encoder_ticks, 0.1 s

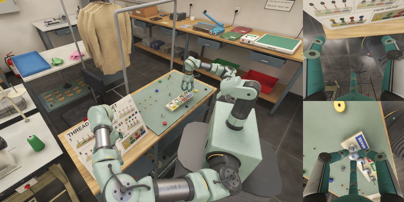R joints 116 97 -102 113 -135 130 54, 301 -537 890, 0 0 -100, -9 100 0, 26, tips 0 -21 146, 18 12 146, -17 10 146. L joints 114 37 -96 90 -113 121 -79, 516 213 1006, 0 0 -100, 0 -100 0, 142, tips 0 82 147, 71 -41 147, -71 -41 147. Torso joints 249. Base. Camera 181 517 1664, 29 -70 -66, -93 -36 -3
3364,3150,886,3329,514,3528,2664,26,0,-21,146,18,12,146,-17,10,146,3341,2473,952,3069,762,3430,1148,142,0,82,147,71,-41,147,-71,-41,147,249,0,0,2048

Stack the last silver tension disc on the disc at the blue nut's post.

3357,3155,864,3335,531,3484,2691,11,0,-15,144,13,7,143,-12,5,144,3341,2473,951,3068,762,3430,1148,142,0,82,147,71,-41,147,-71,-41,147,249,0,0,2048
